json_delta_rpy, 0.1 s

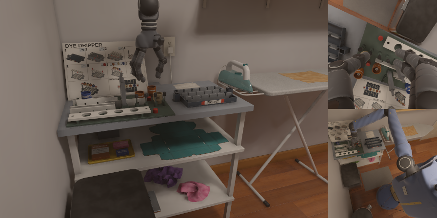R 341 -894 171, 1 -1 -100, 97 25 1, 61, tips 0 -43 177, 15 41 178, -15 41 178. Base. Camera 619 -34 402, -34 -86 -39, -93 37 0

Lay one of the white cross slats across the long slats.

{"arm": {"position": {"x": 5.6, "y": 1.5, "z": 2.0}, "rotation": {"roll": -0.2, "pitch": 0.1, "yaw": -0.7}}}
